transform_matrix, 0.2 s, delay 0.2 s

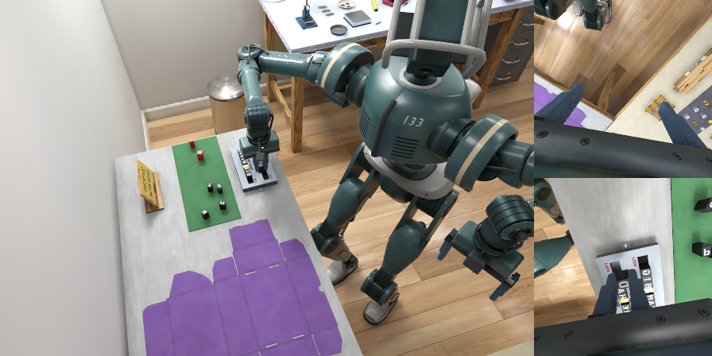R 326 -280 79, 0 0 -100, 91 -41 0, 17. L 292 356 241, 0 0 -100, 0 100 0, 110. Base. Camera 835 390 1031, -40 -50 -77, -75 66 -4
right matrix: 0.410 0.912 0.003 0.326 0.912 -0.410 -0.001 -0.280 0.001 0.003 -1.000 0.079; gripper: 0.017
left matrix: -1.000 -0.001 0.000 0.292 -0.001 1.000 -0.001 0.356 0.000 -0.001 -1.000 0.241; gripper: 0.110
base: 0.000 0.000 0.000

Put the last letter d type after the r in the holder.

right matrix: 0.418 0.908 -0.003 0.309 0.908 -0.418 0.001 -0.282 0.000 -0.003 -1.000 0.053; gripper: 0.009
left matrix: -1.000 -0.001 0.000 0.292 -0.001 1.000 0.000 0.356 0.000 0.000 -1.000 0.240
